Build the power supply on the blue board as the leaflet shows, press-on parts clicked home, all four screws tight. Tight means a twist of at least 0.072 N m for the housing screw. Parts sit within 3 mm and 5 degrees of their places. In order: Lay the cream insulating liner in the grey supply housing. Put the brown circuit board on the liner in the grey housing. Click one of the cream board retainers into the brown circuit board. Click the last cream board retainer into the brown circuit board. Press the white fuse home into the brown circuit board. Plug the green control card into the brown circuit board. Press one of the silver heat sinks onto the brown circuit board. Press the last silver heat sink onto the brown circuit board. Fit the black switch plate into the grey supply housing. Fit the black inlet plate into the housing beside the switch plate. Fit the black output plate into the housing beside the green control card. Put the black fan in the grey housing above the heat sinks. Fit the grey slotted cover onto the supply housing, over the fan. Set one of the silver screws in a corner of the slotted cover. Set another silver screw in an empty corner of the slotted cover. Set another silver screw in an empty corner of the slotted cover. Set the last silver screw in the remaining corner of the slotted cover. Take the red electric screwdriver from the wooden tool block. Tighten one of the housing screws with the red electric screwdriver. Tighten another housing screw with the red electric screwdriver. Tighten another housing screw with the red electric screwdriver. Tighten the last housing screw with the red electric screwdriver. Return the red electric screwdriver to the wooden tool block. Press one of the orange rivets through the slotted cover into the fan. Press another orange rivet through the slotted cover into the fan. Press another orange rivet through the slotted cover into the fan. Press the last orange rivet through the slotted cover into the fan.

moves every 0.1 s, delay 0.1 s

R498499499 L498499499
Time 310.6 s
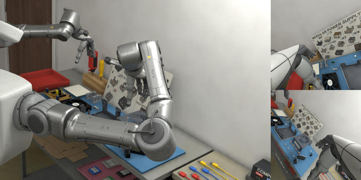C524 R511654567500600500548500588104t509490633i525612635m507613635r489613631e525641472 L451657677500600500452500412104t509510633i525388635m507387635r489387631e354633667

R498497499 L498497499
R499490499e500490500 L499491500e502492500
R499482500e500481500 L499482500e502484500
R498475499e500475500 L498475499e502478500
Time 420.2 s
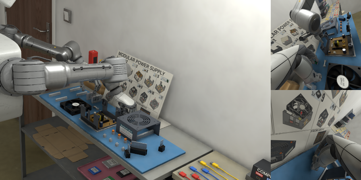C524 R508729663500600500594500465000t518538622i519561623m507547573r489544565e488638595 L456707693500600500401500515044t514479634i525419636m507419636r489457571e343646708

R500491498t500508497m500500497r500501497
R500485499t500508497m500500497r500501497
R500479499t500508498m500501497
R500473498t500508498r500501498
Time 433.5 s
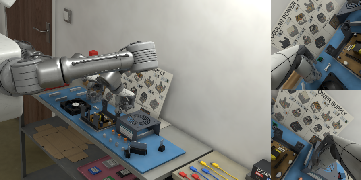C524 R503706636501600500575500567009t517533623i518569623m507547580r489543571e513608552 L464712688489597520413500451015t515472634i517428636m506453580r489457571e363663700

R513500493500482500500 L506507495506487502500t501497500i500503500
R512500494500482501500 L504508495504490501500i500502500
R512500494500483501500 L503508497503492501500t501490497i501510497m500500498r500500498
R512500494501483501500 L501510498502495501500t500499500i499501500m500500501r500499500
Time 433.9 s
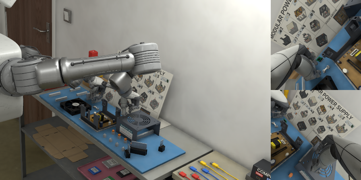C524 R509706633500600499555501584009t517533623i518569623m507547580r489543571e514606544 L466715686484596524423503436010t515468634i517432635m506453580r489457571e373668695

R512500494501482501500 L500513499t500496499i500504499m501500500r500500499e505504496
R511500494501483500500 L499516499501499500500t500492498i501508498m500500497r500499498e502505497
R507499497501490500500 L499511500t500502501i500498501m500500501r500500501
Re499498503 Li499494502
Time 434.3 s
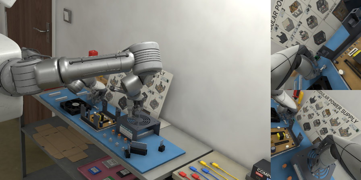C524 R514707631501600500533500594009t517533623i518569623m507547580r489543571e515604538 L467721686482595525425503434000t517460632i518440633m507453578r489456569e375671693

R499499500 Lm500500502
R498500499500500500500
hold
hold
hold
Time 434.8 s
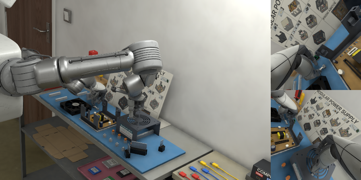C524 R514707631500600500532500595009t517533623i518569623m507547580r489543571e514603538 L467721686482595525425504434008t516467634i517433636m507453580r489456572e375671693

hold
R497499500 L498500500
R496498501
L498499500
R498499500
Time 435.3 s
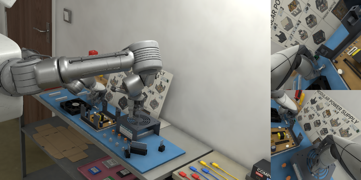C524 R514706631500600500532500595009t517533623i518569623m507547580r489543571e514603538 L467721686482595525425504434008t516467634i517433636m507453580r489456572e375671693

hold
L499499500
L500501500
L501506500
L501510499500501500500
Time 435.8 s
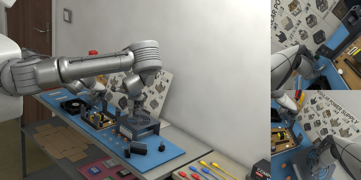C524 R514707631500600500532500595009t517533623i518569623m507547580r489543571e514603539 L467722686482595525425504434008t516467634i517433636m507453580r489456572e375671693

L500510499
L500508499
L499507499
L499506499
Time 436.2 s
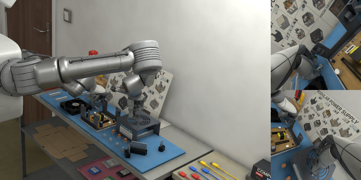C524 R514707631500600500532500595009t517533623i518569623m507547580r489543571e514603539 L467726686482595526425503434008t516467634i517433636m507453580r489456572e375673692

hold
hold
hold
Lt500496500i500504500
Lt501495500i501506500
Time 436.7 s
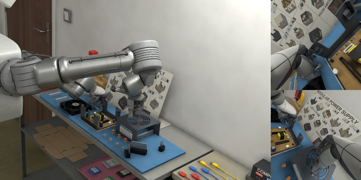C524 R514707631500600500532500595009t517533623i518569623m507547580r489543571e514603539 L467727686482595526425503434008t516467634i517433636m507453580r489456572e375674691

Lt501494500i501506500
L499501500t501493500i501506500
Lt501494500i500501500
Lt501493499
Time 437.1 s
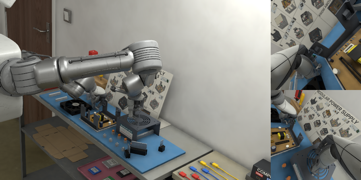C524 R514707631500600500532500595009t517533623i518569623m507547580r489543571e514603539 L467727686482595525425503434003t516464635i517438636m507453580r489456572e375674691

Lt502491499
Lt502490499
Lt501494499i500503499
Lt501492497i501508498m500500499r500500499
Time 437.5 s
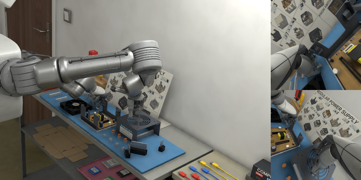C524 R514707631500600500532500595009t517533623i518569623m507547580r489543571e514603539 L467727686482595525425503434000t516461636i517437636m507453580r489456572e375674691

Lt501487495i502513496m500500497r500500497
Lt502484494i503516495m500500496
Lt501485495r500500497
Lt501486495m500500497r500500497
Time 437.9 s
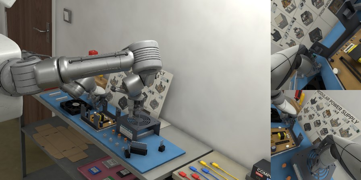C524 R514707631500600500532500595009t517533623i518569623m507547580r489543571e514603539 L467727686482595525425503434000t517458634i517440636m507453577r489456569e375674691

Lt501486496m500500497r500500497
Lt501487496m500500497r500500497
L499500499t501487496m500500497r500499497
L499498499t502487495m500500497r500499497
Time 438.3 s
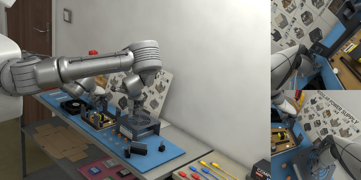C524 R514707631500600500532500595009t517533623i518569623m507547580r489543571e514603539 L467727686482595526425504434000t517458635i518440636m507453573r489456566e375674691

L499495499
L499492499t502487495m500500497r500499497
L499488499t501491497i501510496m500499497
L499486500t501494499i500506498m500499498r500499498
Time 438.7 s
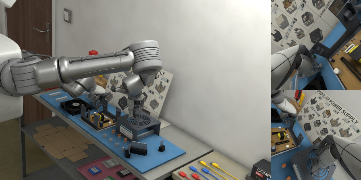C524 R514707631500600500532500595009t517533623i518569623m507547580r489543571e514603539 L467726686482595525425503434000t517457634i518441636m507453570r489455562e375673692

L499488500m500499501r500500501
Lt501493498m500500502
Lr500500502
hold
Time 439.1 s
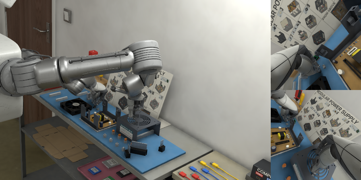C524 R514707631500600500532500595009t517533623i518569623m507547580r489543571e514603539 L467722686482595526425504434000t517458635i517440636m507452570r489454562e375672692

hold
L499478499e504488505
L499459497e506480508
L500457489501500499500i501508497m500500501e509483505
